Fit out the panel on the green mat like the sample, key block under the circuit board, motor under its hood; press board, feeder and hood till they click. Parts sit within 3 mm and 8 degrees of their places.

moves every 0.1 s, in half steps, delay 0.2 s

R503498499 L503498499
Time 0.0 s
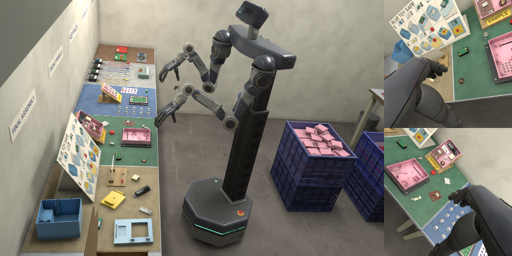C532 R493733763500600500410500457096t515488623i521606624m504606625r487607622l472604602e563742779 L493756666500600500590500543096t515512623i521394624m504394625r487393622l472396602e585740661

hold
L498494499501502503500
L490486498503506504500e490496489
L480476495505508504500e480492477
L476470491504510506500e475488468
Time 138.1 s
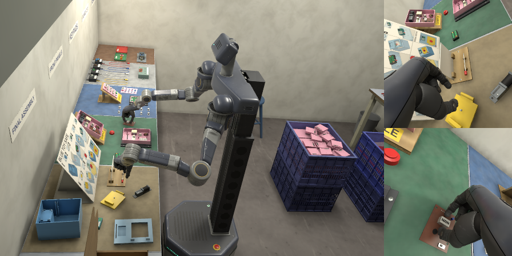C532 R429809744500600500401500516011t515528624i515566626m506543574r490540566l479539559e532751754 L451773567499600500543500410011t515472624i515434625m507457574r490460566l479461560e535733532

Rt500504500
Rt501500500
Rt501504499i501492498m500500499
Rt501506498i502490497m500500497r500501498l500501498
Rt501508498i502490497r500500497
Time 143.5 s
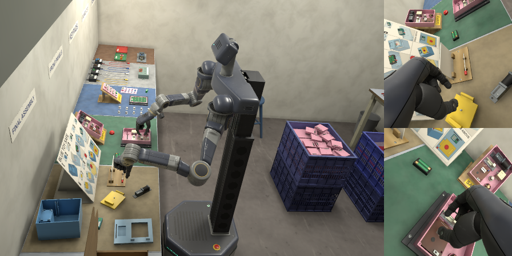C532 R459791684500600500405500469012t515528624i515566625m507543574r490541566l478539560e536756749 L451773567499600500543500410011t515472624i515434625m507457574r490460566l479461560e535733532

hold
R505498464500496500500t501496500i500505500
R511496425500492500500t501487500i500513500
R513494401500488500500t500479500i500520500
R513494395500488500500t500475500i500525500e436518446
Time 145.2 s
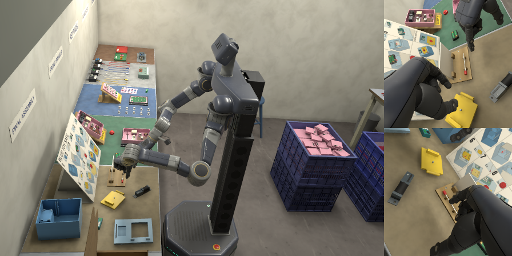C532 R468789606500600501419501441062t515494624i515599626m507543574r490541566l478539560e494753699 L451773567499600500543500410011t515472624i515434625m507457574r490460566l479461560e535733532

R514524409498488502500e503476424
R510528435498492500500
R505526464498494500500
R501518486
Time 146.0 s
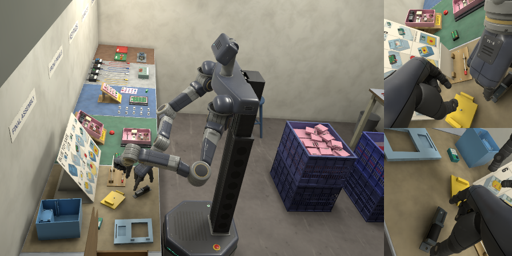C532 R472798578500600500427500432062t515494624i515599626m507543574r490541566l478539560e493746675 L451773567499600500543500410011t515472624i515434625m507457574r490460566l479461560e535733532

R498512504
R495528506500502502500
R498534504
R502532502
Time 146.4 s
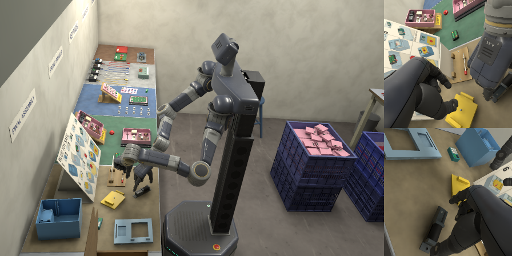C532 R471800578500600500427500432062t515494624i515599626m507543574r490541566l478539560e493747675 L451773567499600500543500410011t515472624i515434625m507457574r490460566l479461560e535733532

R502524502
R502514502
hold
hold
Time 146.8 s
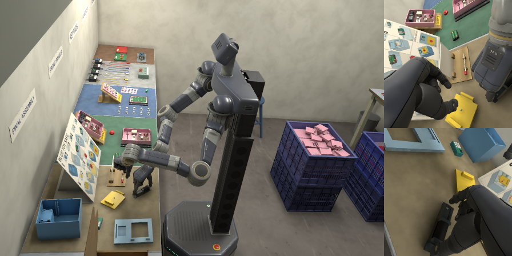C532 R471806578499600500426500432062t515494624i515599626m507543574r490541566l478539560e495748675 L451773567499600500543500410011t515472624i515434625m507457574r490460566l479461560e535733532

hold
R500500502t500505500i500496500
hold
R502498502t500505500i500496500
Rt500505500i500497500
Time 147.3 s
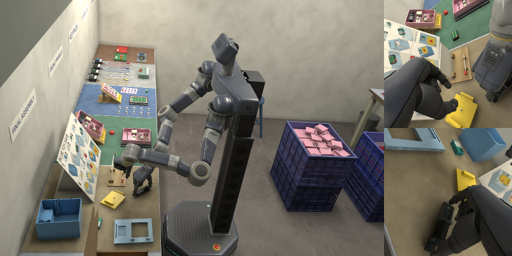C532 R471807578499600500426500432058t515497625i515597626m507543574r490541566l478539560e495749675 L451773567499600500543500410011t515472624i515434625m507457574r490460566l479461560e535733532

Rt500505500i500496500
Rt500502500
Rt500505501i500495501
Rt500512501i500489501m500500497r500500497l501501498
Rt500519500i501483501
Rm500500497r500500497l501501497
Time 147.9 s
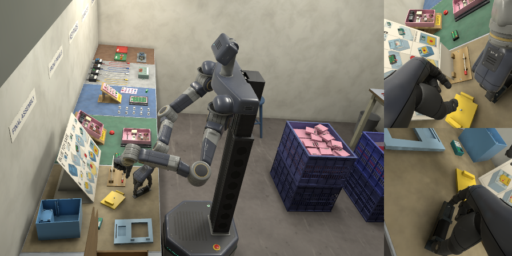C532 R471807578499600500426500432052t515501625i515593626m507543574r490541566l478539560e495749675 L451773567499600500543500410011t515472624i515434625m507457574r490460566l479461560e535733532

Ri501483501m500500497r500500497l501500497
Rt501517500m500500497
R499490510500498500500m500500497r500500497l500500498
R496474526500494500500m500500497r500500497l500500498
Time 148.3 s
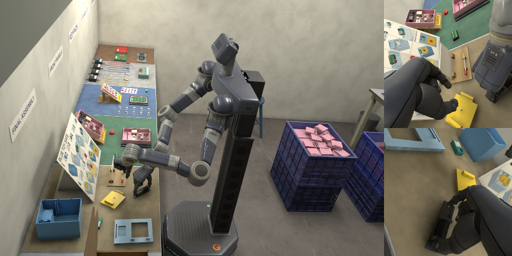C532 R471807578499600500426500432050t515503625i515593626m507543570r490541562l479540556e495749675 L451773567499600500543500410011t515472624i515434625m507457574r490460566l479461560e535733532

R487464551500490500500e479502556
R477460580500484500500m500500497r500501497l500501498e479506584
R471462602500478500500e487510603
R468466610500476498500e494508610
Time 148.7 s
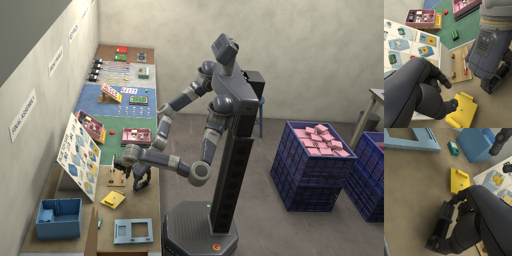C532 R469801586499600500430499428050t515503625i515592626m507543566r490540559l479540554e493749682 L451773567499600500543500410011t515472624i515434625m507457574r490460566l479461560e535733532

R468470614500474498500m500501498r500501498l500501498e501504606
R468472614500474500500e507498605
R468474614502474500500e511490599
R468476616502474500500e514484592
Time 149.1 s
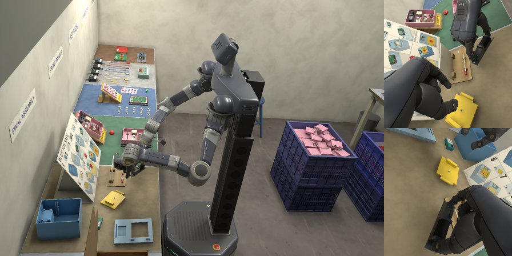C532 R461794609500600499444499417050t515503625i515592626m507544564r490542557l478541551e492751705 L451773567499600500543500410011t515472624i515434625m507457574r490460566l479461560e535733532

R468478616500474500500e519480586
R466478615500474498500
R466480617502474498500
R466482617502474500500
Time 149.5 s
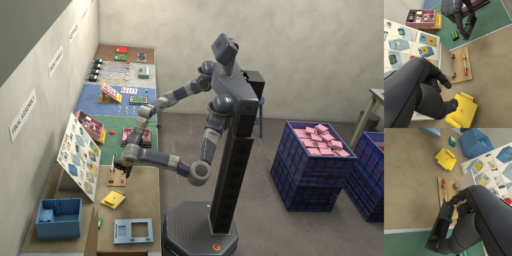C532 R454789634499600499461499408050t515503625i515592626m507544563r490542556l478542551e496749726 L451773567499600500543500410011t515472624i515434625m507457574r490460566l479461560e535733532

R466484615500474500500
R466488615500474500500e514478543
R466492615502474500500e509476535
R466498615502474500500e504478526
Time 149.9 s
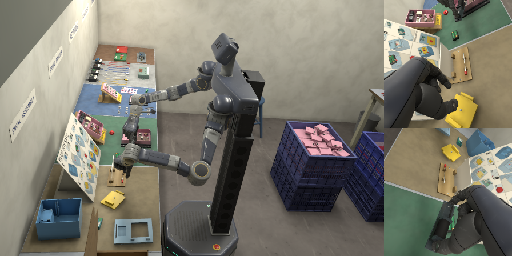C532 R447786659499600499480499402050t515503625i515592626m507544563r490542556l478542551e502745740 L451773567499600500543500410011t515472624i515434625m507457574r490460566l479461560e535733532

R466510613500474500500e498480518
R468524610500476500500e493482509
R474540592502480500500
R482552567502484500500
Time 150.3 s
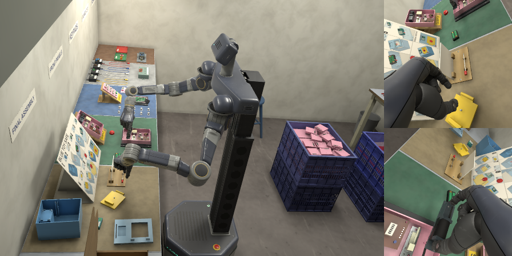C532 R439787684500600499499499400050t515503625i515592626m507544563r490542556l478542551e503741747 L451773567499600500543500410011t515472624i515434625m507457574r490460566l479461560e535733532

R491550537
R497538516502496500500
R500522504
hold
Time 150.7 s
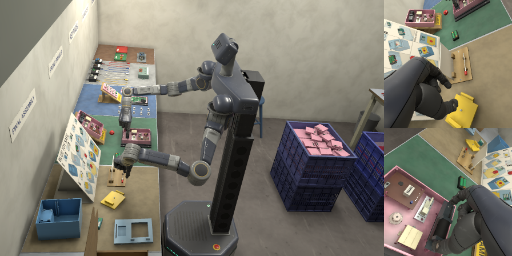C532 R435797697500600499508499400050t515503625i515592626m507544563r490542556l478542551e502740745 L451773567499600500543500410011t515472624i515434625m507457574r490460566l479461560e535733532

hold
hold
hold
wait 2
R502498498
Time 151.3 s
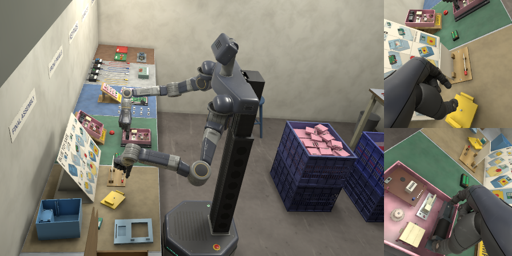C532 R435799697500600500509500400050t515503625i515592626m507544563r490542556l478542551e502741744 L451773567499600500543500410011t515472624i515434625m507457574r490460566l479461560e535733532

hold
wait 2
R502500504498500500500
R501502506
R502506504
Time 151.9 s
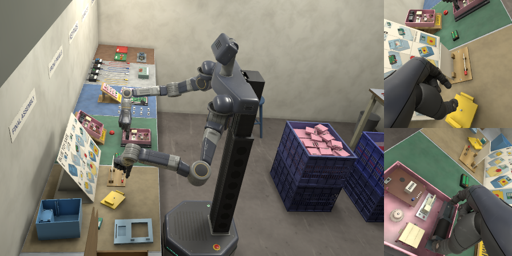C532 R435799697500600500509500400050t515503625i515592626m507544563r490542556l478542551e502741744 L451773567499600500543500410011t515472624i515434625m507457574r490460566l479461560e535733532

R502508502
R502508500
R502508500
R502508500
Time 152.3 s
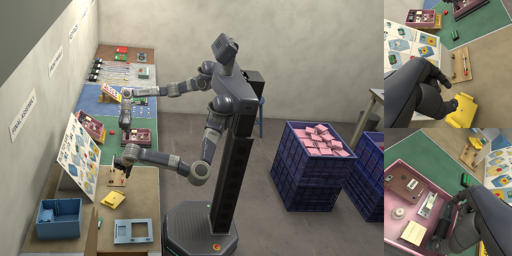C532 R435801698500600499509499400050t515503625i515593626m507544563r490542556l478542551e502742744 L451773567499600500543500410011t515472624i515434625m507457574r490460566l479461560e535733532

R502506500
hold
hold
Rt501513500i500487500m500501500r500501500
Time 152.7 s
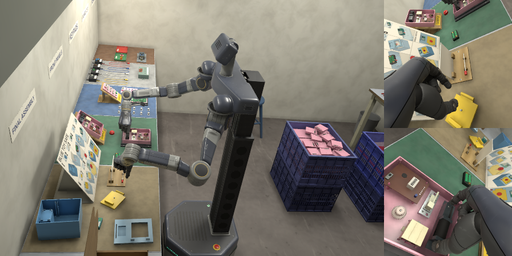C532 R435803698500600499509499400050t515503625i515592626m507544563r490542556l478542551e502742743 L451773567499600500543500410011t515472624i515434625m507457574r490460566l479461560e535733532

Rt500504500i500496500m500501500
Rt500499500i500501500m500499500r500499500
Rt500498500i500502500m500499500r500499500
Rt500497500i500503500
hold
Rt500496500m500500501r500500501l500500501
Rm500499506r500499502l500499503
Rt500497500i500501500r500499506l501497504
Rm500500506r500499504l500499504
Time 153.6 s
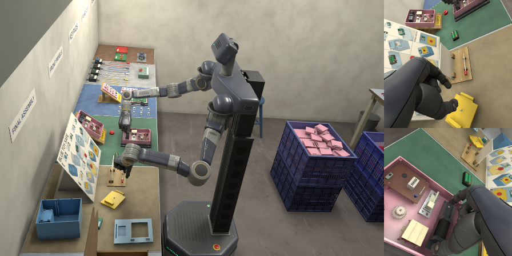C532 R435803698500600499509499400058t515498625i515597625m507544564r490541556l478542551e502742743 L451773567499600500543500410011t515472624i515434625m507457574r490460566l479461560e535733532

R502496500m500500506r499501505l500499502
R504476500500502500500r500500505l500500502
R506452501500506500500e504484518
R516444497500516500500r500500502l501500502e519488530
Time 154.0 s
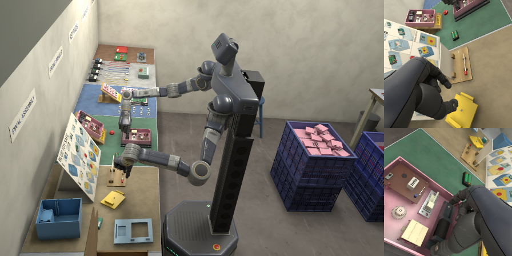C532 R435802698500600499509499400060t515495624i515598625m507543572r490541562l478540555e502742743 L451773567499600500543500410011t515472624i515434625m507457574r490460566l479461560e535733532

R525448494500528500500r500500501
R527466494500532500500l501500502
R524486496500528500500l500500502
R516498497500518500500
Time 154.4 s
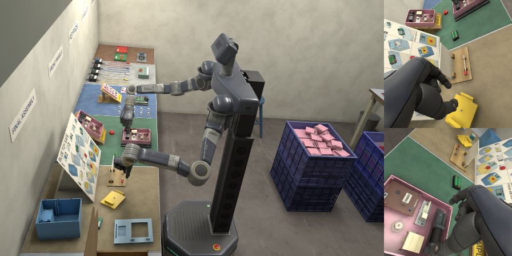C532 R438791697500600500494500400060t515495624i515598625m507543574r490541566l479539557e507741749 L451773567499600500543500410011t515472624i515434625m507457574r490460566l479461560e535733532

Rl500500501
hold
hold
Ri500501500
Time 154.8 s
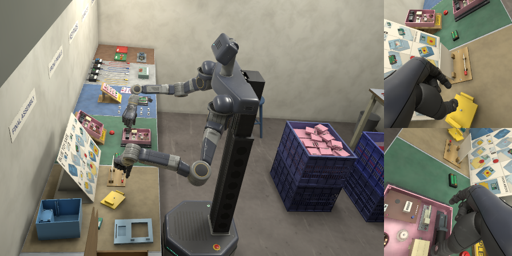C532 R441790696500600500483500402060t515495624i515598625m507543574r490540566l479539559e513744751 L451773567499600500543500410011t515472624i515434625m507457574r490460566l479461560e535733532

Rt517508501i501508498m499501506r500500501
Rt546536495i504522491m498512533r499500517l501498505
Rt558564478i508537479m497555551r496526548l497507528
Rt538582459i509535476m498599528r491578547l488542544
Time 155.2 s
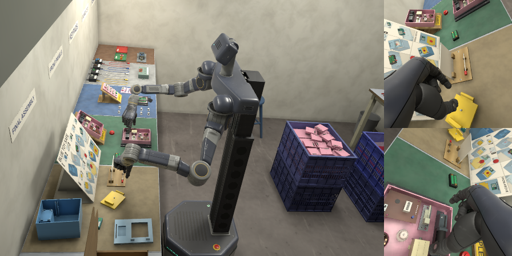C532 R441790696500600500483500401059t524499625i515603624m506543577r490540567l479539559e513744751 L451773567499600500543500410011t515472624i515434625m507457574r490460566l479461560e535733532

Rt499577455i508521483m500597494r493597518l477575525
Rr496580483l483572500
Rt488518489i502503497m501512492r501528486l493537490
Rt496500502i497491509m500492506r501506495l500510494
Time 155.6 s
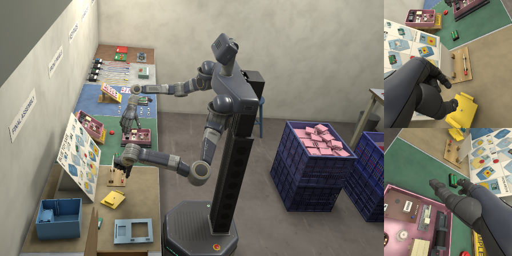C532 R441790696500600500483500401036t572590581i525640601m504643612r482623615l461593603e513743751 L451773567499600500543500410011t515472624i515434625m507457574r490460566l479461560e535733532

Rt496486510i491462525m499451521r501475515l501495504
Rt486473513i490430528m500411499r503432511l507464511
Rt474462507i495421515m502411467r506407478l515431492
Rt466458496i499446502m503445450r506429452l517434465
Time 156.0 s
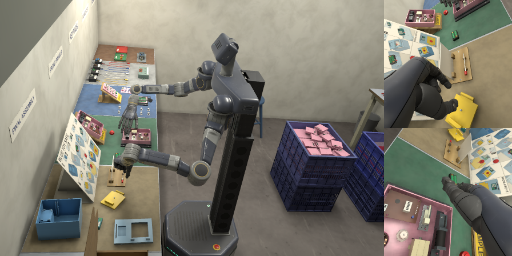C532 R441790696500600500483500401012t559592584i520619618m504619623r483625613l460611596e513743751 L451773567499600500543500410011t515472624i515434625m507457574r490460566l479461560e535733532

Rt475470492i501476497r504469453l506461460
Rt485483493i501491497
Rt493497494m500499496r500500492l503500493
R504500498500502500500t497498498l501500495
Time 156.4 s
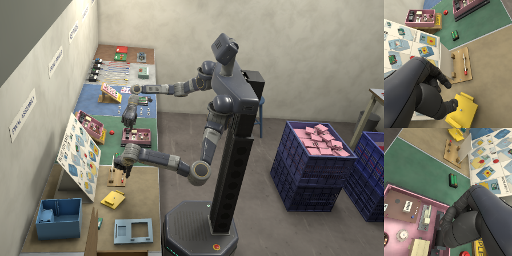C532 R441790696500600500483500401000t526547585i517552626m506544577r490540571l476538566e513743751 L451773567499600500543500410011t515472624i515434625m507457574r490460566l479461560e535733532

R512502497500518500500t499499498l501501496
R524504496500536500500t499500499r500500499
R535506493500552500500e566530508
R541508492500564500500i499502501
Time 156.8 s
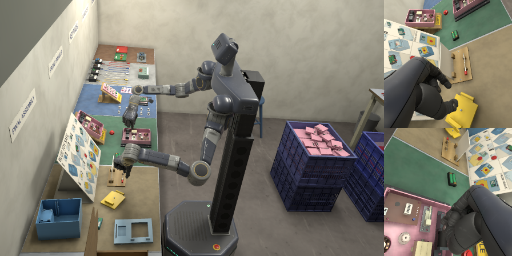C532 R442791696500600500474500404000t522543581i518546624m506544574r490540567l478539560e515745752 L451773567500600500543500410011t515472624i515434625m507457574r490460566l479461560e535733532

R543510490500570500500
R543512488500570500500
R541514490500568500500
R539516491500564500500
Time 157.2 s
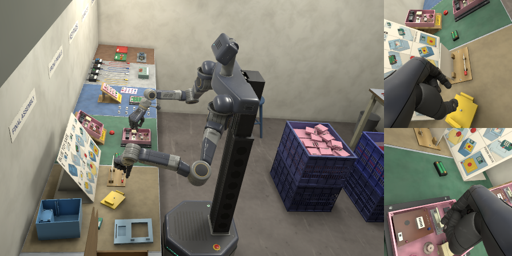C532 R451793694500600500432500427000t521544581i517547624m506544574r490540566l478539560e532753751 L451773567499600500543500410011t515472624i515434625m507457574r490460566l479461560e535733532

R529516494500548500500
R518516498500532500500
R510520501502516500500
R504522500
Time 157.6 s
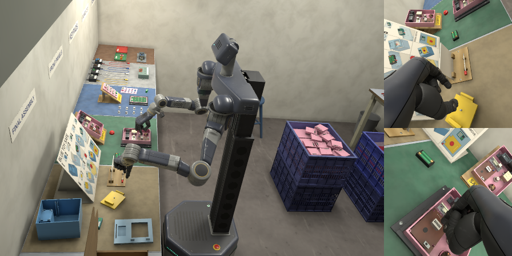C532 R458796692500600499408499461000t521544581i517548624m506544574r490540566l478539560e547764740 L451773567499600500543500410011t515472624i515434625m507457574r490460566l479461560e535733532

R504522502500500498500
R506520503
R508520503e503492512
R508526505e500490520
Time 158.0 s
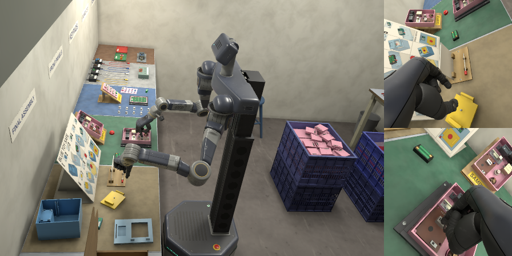C532 R459800691499600499406499465000t521544581i517547624m506544574r490540566l478539560e551766737 L451773567499600500543500410011t515472624i515434625m507457574r490460566l479461560e535733532

R508530505e498490520
R510534505i500502501e499490516
R512536505e501494510
R512540505e504498504
